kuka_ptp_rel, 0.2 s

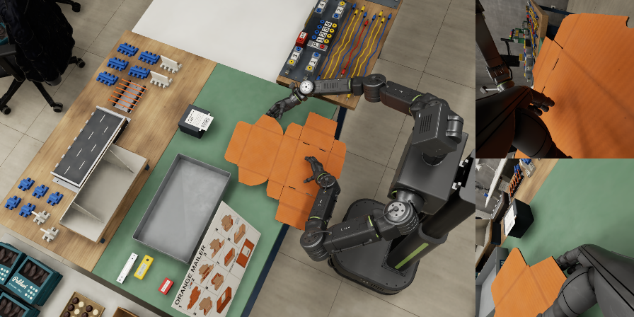R joints 58 29 -72 45 137 -35 40, 691 -131 93, 12 99 -8, 74 -15 -66, 81, tips 13 -11 103, 18 89 104, 3 89 106, -11 90 102, -24 88 86. L joints 60 38 -105 115 -6 -45 28, 455 24 24, 65 8 -76, -20 98 -6, 81, tips 13 11 103, 18 -89 104, 3 -90 105, -11 -90 102, -24 -88 86. Torso joints 784. Base. Camera 266 788 1853, 25 -34 -91, -90 -44 -8

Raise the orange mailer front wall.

R: PTP_REL {A1 0.08, A2 0.09, A3 -0.10, A4 0.19, A5 -0.05, A6 0.07, A7 0.19}
L: PTP_REL {A1 -1.43, A2 -2.32, A3 0.23, A4 -6.44, A5 -8.11, A6 4.08, A7 0.57}
SET_torso({t1 -0.8})
